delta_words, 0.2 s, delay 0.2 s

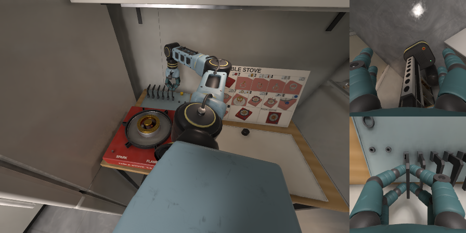R -12 445 665, 0 100 0, -99 0 17, 0, tips 19 -8 130, 19 8 131, -19 9 130, -19 -8 130. L -221 260 -495, 3 100 -8, -66 8 75, 112, tips 19 66 131, 19 -66 131, -19 -66 131, -19 66 131. Base. Head -75 48. Camera 1394, 0 74 67, 100 0 0

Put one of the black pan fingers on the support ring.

R left 72 up 47 near 90 tipnear 2 cw 7 tipright 3t500514493i500477487m500478488r500522488 L near 1 tipaway 0 B500500500 E501500
